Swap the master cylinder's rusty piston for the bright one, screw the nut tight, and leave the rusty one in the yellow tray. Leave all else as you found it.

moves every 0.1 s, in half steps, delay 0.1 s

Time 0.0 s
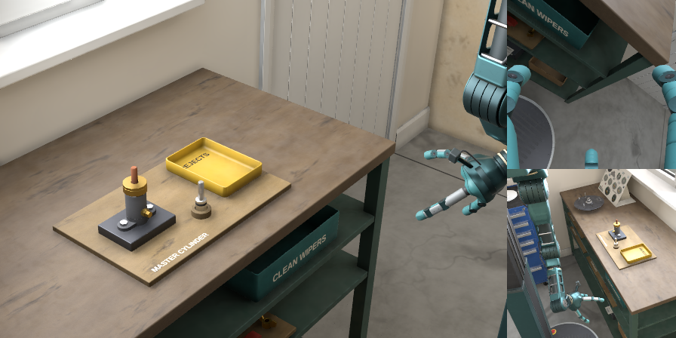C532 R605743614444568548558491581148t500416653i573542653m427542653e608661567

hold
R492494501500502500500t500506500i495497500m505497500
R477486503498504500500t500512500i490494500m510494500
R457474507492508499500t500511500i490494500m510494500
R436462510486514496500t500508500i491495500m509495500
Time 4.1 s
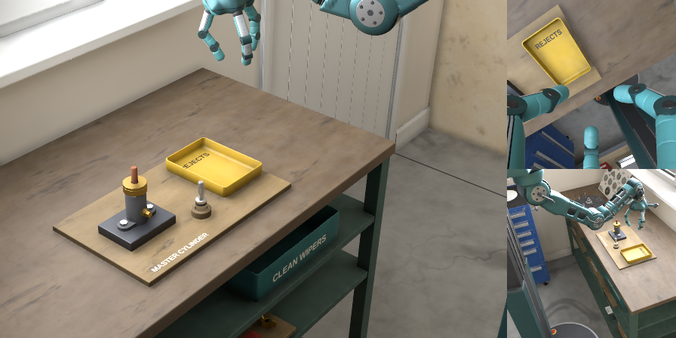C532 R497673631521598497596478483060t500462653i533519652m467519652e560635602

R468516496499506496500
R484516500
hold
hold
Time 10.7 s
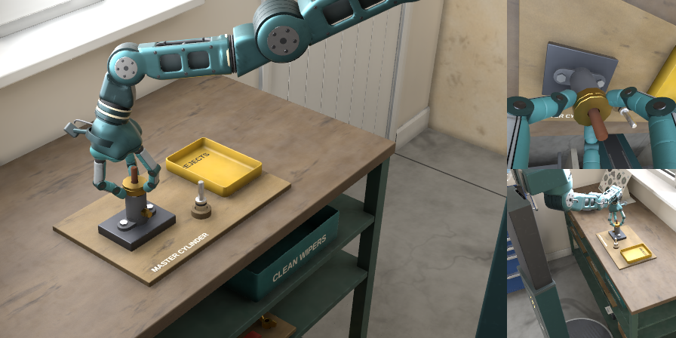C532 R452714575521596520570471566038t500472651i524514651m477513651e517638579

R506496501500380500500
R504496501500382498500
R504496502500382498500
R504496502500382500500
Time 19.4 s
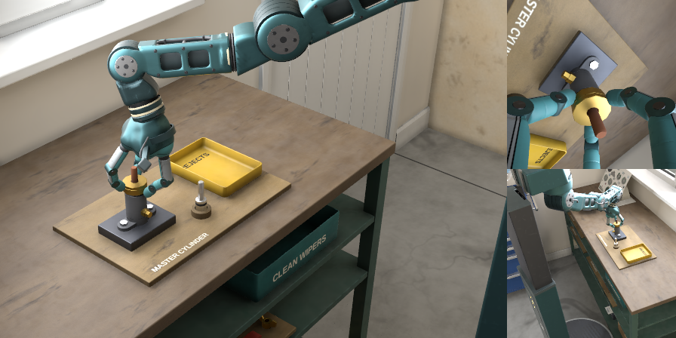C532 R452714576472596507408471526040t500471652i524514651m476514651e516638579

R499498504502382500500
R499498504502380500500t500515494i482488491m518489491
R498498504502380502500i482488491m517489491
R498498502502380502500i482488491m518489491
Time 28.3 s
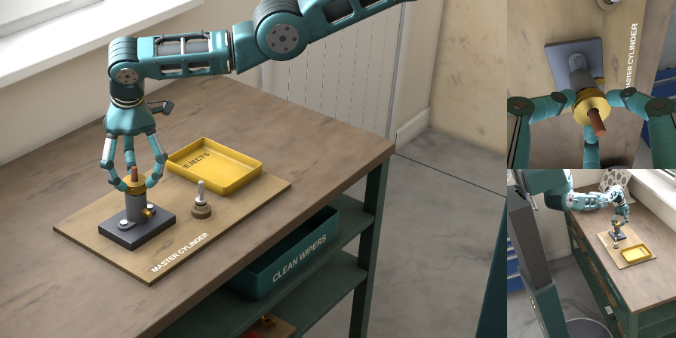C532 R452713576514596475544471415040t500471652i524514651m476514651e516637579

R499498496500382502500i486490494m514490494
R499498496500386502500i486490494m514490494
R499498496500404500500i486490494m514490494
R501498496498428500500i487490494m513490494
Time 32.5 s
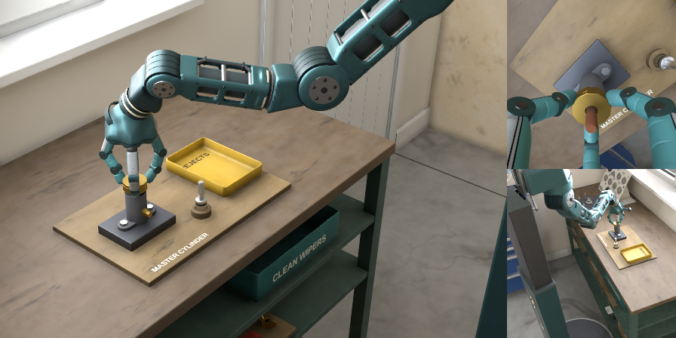C532 R452713576500600500595500468039t500472652i524514651m476514652e534659576

R500492502500464500500
R500496502500488500500t500518493m522488489
hold
Ri481489491
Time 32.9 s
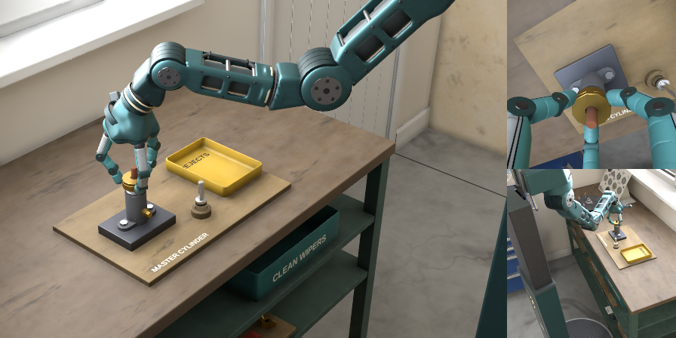C532 R452712576500600500600500491039t500472652i524514651m476514652e535661579

hold
hold
R502498500
Rt500517493
Rm521488490
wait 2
R502486502
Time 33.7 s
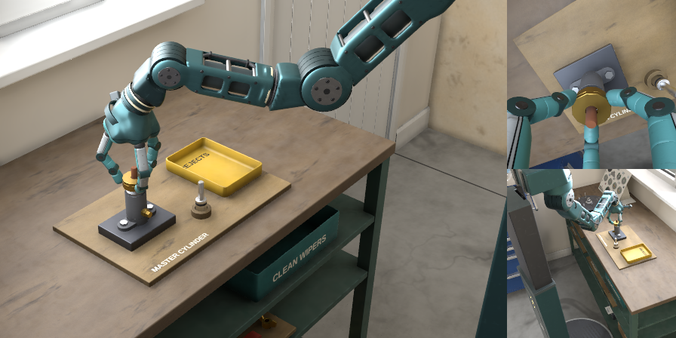C532 R452711576500600500600500491039t500472652i524514652m476514652e535661579

R502468502
R500446500
R502432502
R507440511500502500500
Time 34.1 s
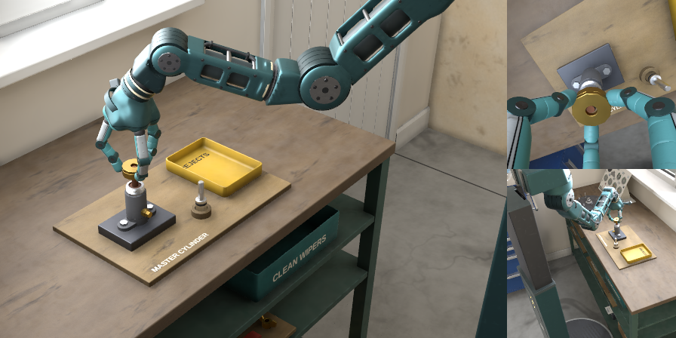C532 R452703576499600500600501491039t500472652i524514652m476514652e535660579

R517460524500506498500
R532498547500514498500t500518493m522488489
R542532564500520500500
R546560568500520500500
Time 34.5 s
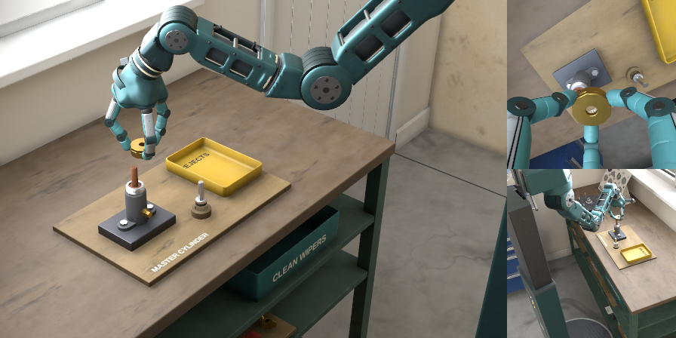C532 R458700585500600500598500481039t500472652i524514652m476514652e538663582

R542574562500518500500
R536586553500516500500
R529590544500514500500
R520586531500512500500
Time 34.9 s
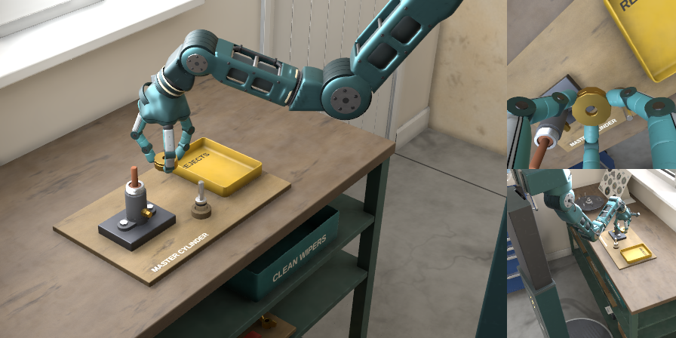C532 R465715596500600500596500470039t500472652i524514652m476514652e546669586

R514578520500508500500
R508564513
R507552507502502500500
R504538502
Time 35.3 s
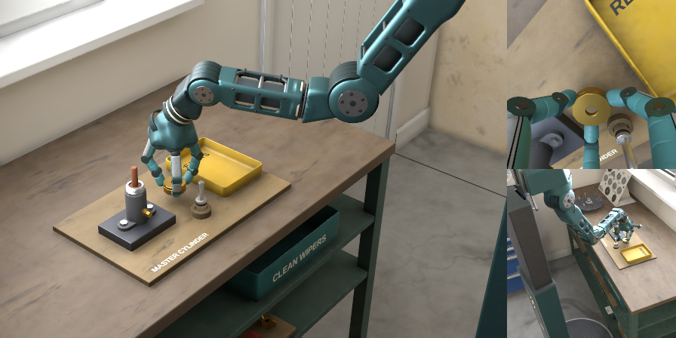C532 R468733601500600500594500465039t500472652i524514652m476514652e550671587

R500526500
R498512500i482490492m522489490
Rm522489489
Rt500517493m522489489
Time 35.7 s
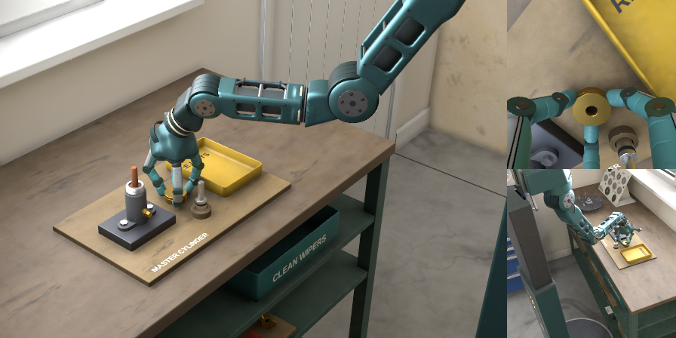C532 R468736601500600500594500465039t500472652i524514652m476514652e550671587

Rm522489489
Rm522489490
Rm522489490
Rm522489490
R498500500m522489490
Rm522489490
Rm522489490
Rm522489490
Rm522489490
Rt500509497i490495497m512494496
Rt500501500i499500500m501500500
R502498498t500499500i501500500m499500500
Rt500499500i501501500m499501500
R500500500t500498499i501501499m499501499
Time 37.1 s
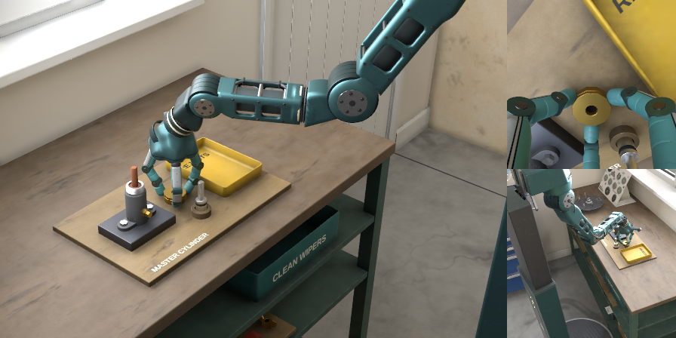C532 R468736601500600500594500465042t500471653i526515652m475515652e550671587

Rt500498499i502501499m498501499
Rt500495500i504502500m495503500
hold
R500490500
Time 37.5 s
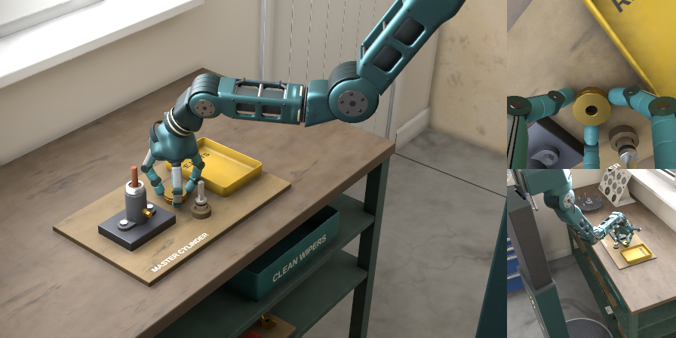C532 R468736601500600500594500465050t500466652i529517652m471517652e550671587

R500476500
R500456500i501501500
R500436500
R497416496
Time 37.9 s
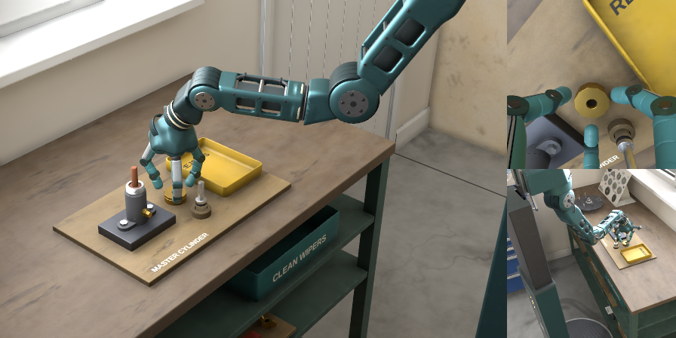C532 R468731601500600500594500465054t500465652i530517652m469518652e550671587

R492402487
R480400469
R468410453
R458428438
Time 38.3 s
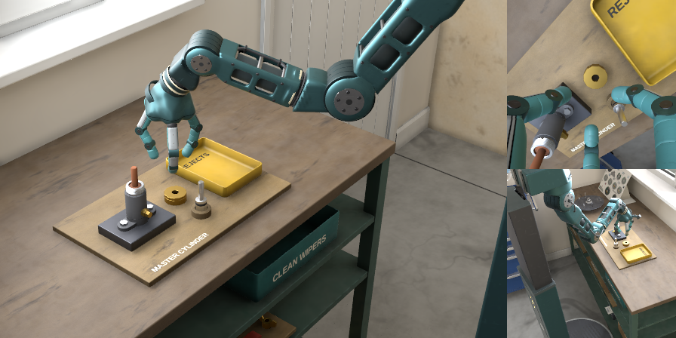C532 R465708596499600500594501465054t500465652i531518652m469518652e544667585

R453446429
R455468430498502500500
R460484438
R471500456500502500500
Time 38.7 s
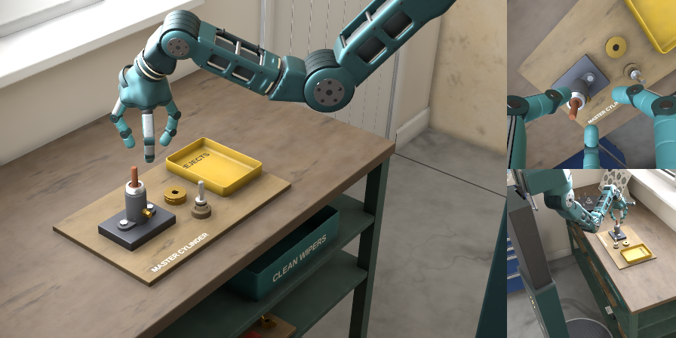C532 R456698581500600500593500464054t500465652i531518652m469518652e534660578

R481508473
R492510487
R497506496
hold
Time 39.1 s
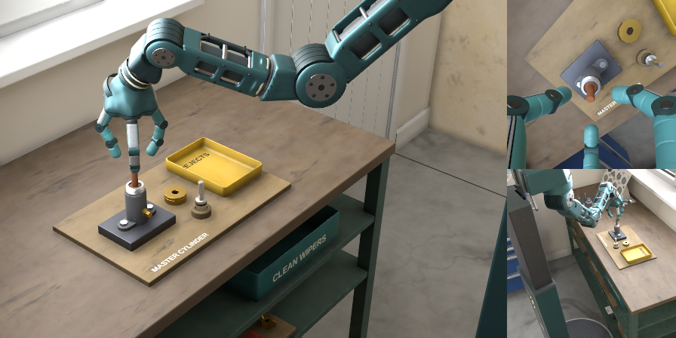C532 R452700576500600500593500464054t500465652i531518652m469518652e532658576

hold
hold
R500508500t500504500i496498500m504498500
R500518500
R502522500t500504500
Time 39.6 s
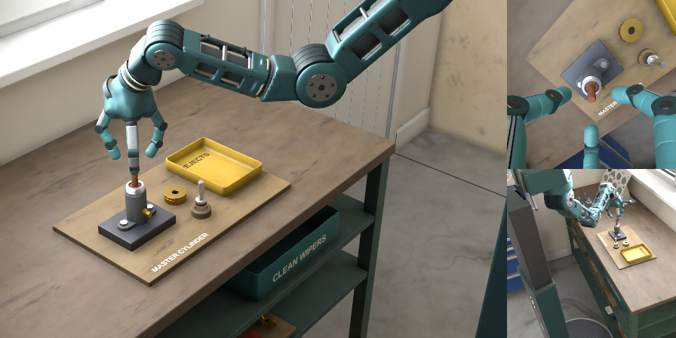C532 R452700576500600500593500464053t500466652i530517652m470517652e532658576

R500524500t500504500i497498500m504498500
R500522500t500504500i497498500m504498500
R500520500t500504500i497498500
R500516500t500504500i497498500m504498500
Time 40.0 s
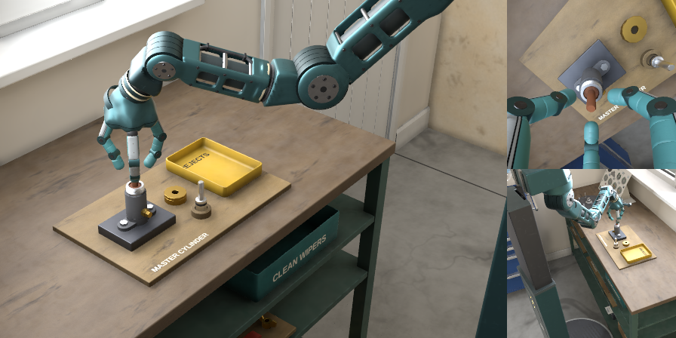C532 R452706576500600500593500464040t500472652i525515652m475514652e533659576

R500512500t500504500i497498500m504498500
R500508500t500504500i497498500
R500506500t500504500i497498500m504498500
Rt500504500i497498500m504498500
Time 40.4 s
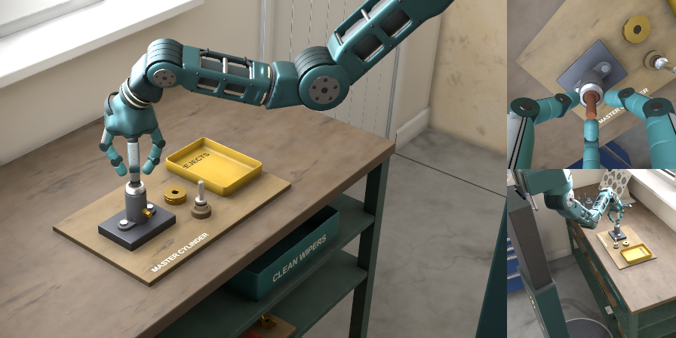C532 R452708576500600500593500464032t500477652i522513652m479512652e534659576

Rt500504500i497498500m504498500
Rt500504500i497498500m504498500
Rt500504500i497498500m504498500
Rt500504500i497498500m504498500
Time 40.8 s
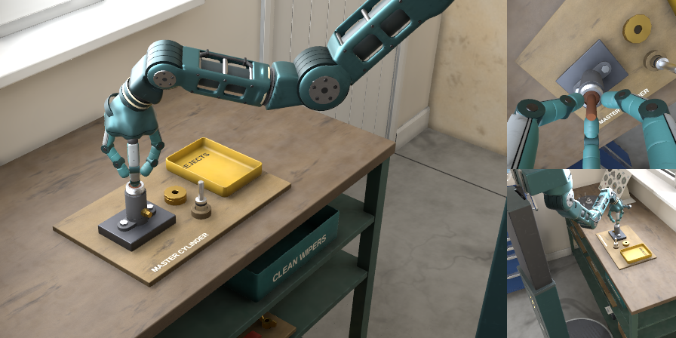C532 R452709576500600500593500464023t500482652i519511652m483510652e534659576

Rt500504500i497498500m504498500
Rt500504500i496498500m504498500
Rt500504500i496498500m504498500
Rt500504500i496498500m504498500
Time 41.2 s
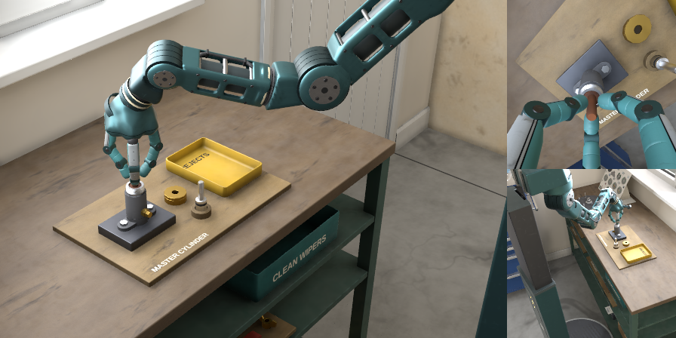C532 R452709576500600500593500464013t500487652i515509652m487507652e534659576

Rt500499500i496498500m504497500
R502500500i496498500m500500499
Rt500510495i489494494m512493493
Rt500521489i478487484m523486483
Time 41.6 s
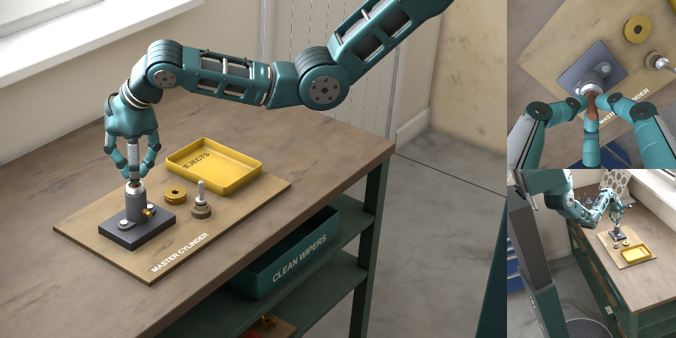C532 R452709576500600500593500464009t500487653i511507653m489506653e534659576

Rt500521488i477487482m525485481
Rt500518490i479488485m523487484
hold
hold
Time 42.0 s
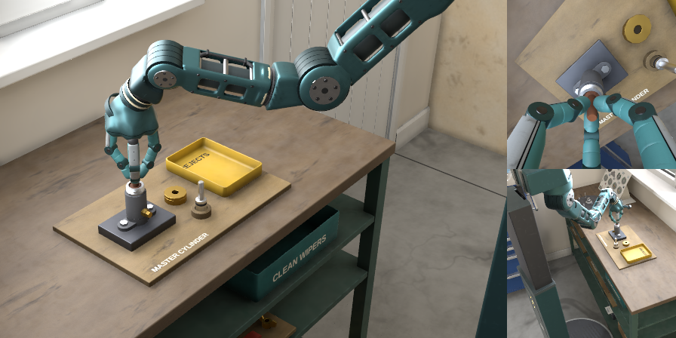C532 R452709576500600500593500464005t500489652i510506652m491505652e534659576

R500484500
R500464500
R500438500
R503424504
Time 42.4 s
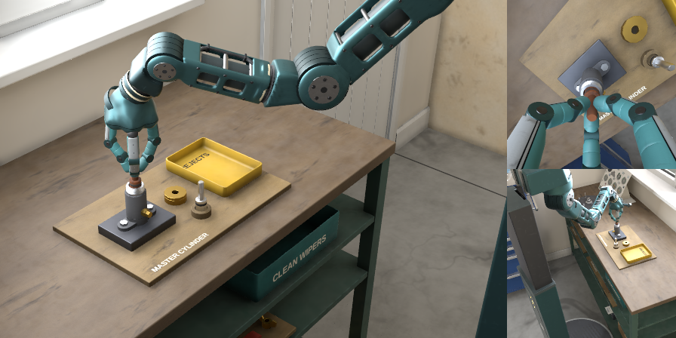C532 R452704576500600500593500464005t500489652i510506652m491505652e533659576

R521448525500502500500t500519489i478488484m524487482
R540484548500504498500t500522487i475486481m527485479
R558512566500506498500t500524485i472485478m530484476
R565524575500506500500t500525484i471484476m531483474
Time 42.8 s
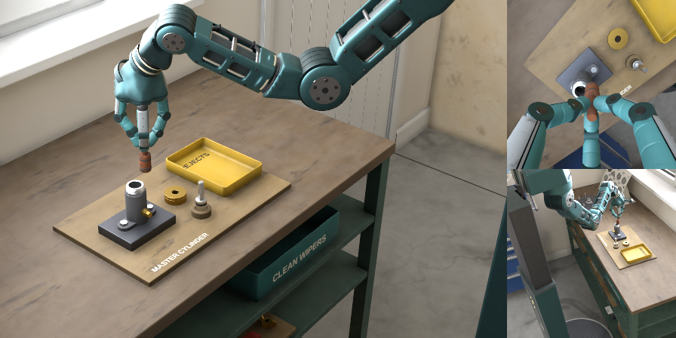C532 R460696585500600500592500461005t500490652i510506652m491505652e537663580

R568532579500508500500i471484476
R566534579500510500500i471484477m531483475
R567536577500510498500t500522486i474486480m528485478
R565538575500510498500t500518490i479489486m523488484
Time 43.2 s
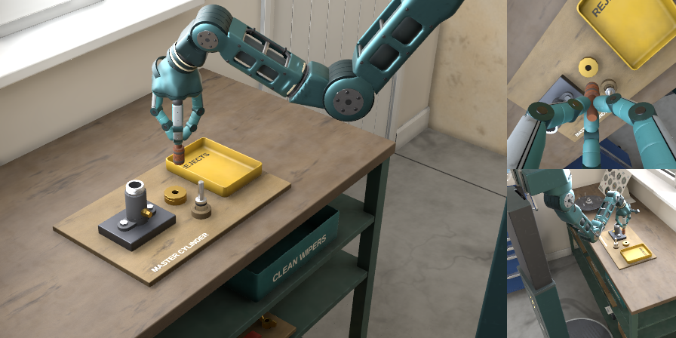C532 R472702600499600500590501456005t500490652i510506652m491505652e547670586

R562538570500510500500i479489486m523488484
R556536566500510500500i479489486m523488484
R547534556500510498500i479489485m523488484
R537532543502508498500i479489485m523488484
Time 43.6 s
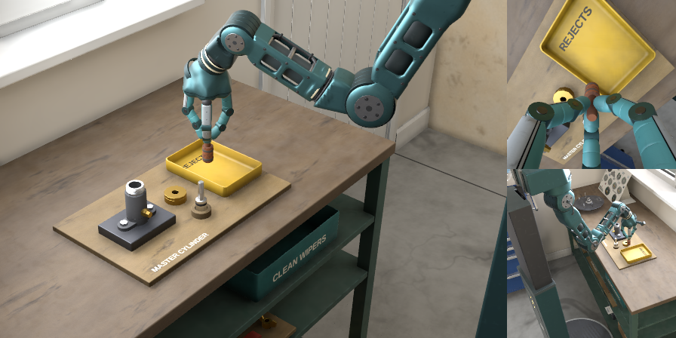C532 R485710615500600499586500449005t500490652i510506652m491505652e559675590

R525526527502506500500i479489485m523488484
R514520516500504500500i479489485m523488484
R507510507i479489485m523488484
Ri479490485m523488484
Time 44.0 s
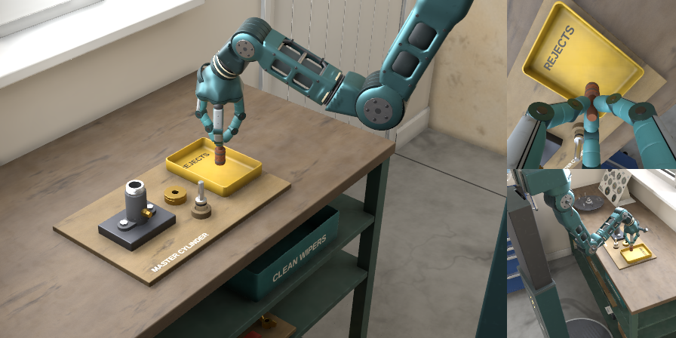C532 R490715621500600499584500446005t500490652i510506652m491505652e565677591

Ri479490485m523488484
Ri479490486m523489484
R500502500i479490486m523489484
R500514500i479490486m523489484
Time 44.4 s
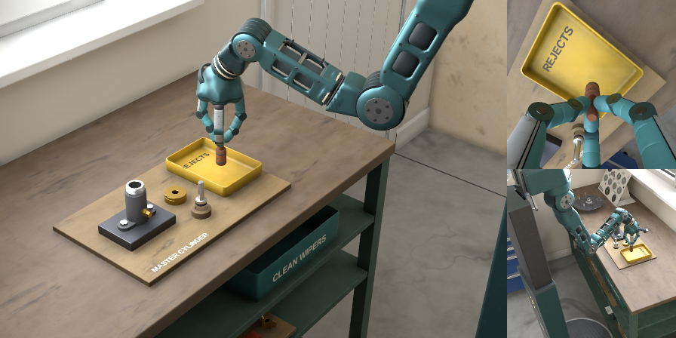C532 R490715621500600500584500446005t500490652i510506651m491505652e565677591

R500526500i479490486m523489484
R500530500i479490486m523489484
R500530500i479490486m523489484
R500524500i479490486m523489484
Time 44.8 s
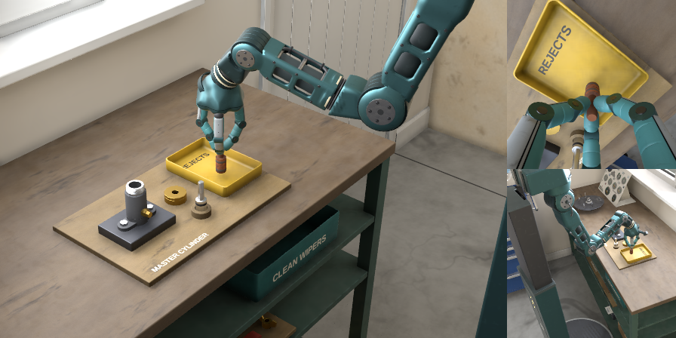C532 R490721621500600500584500446005t500490652i510506651m491505652e566677591

R500516500i479490486m523489484
R500508500i479490486m523489484
Ri479490486m524489484
R500504500t500521487i476489483m526487481
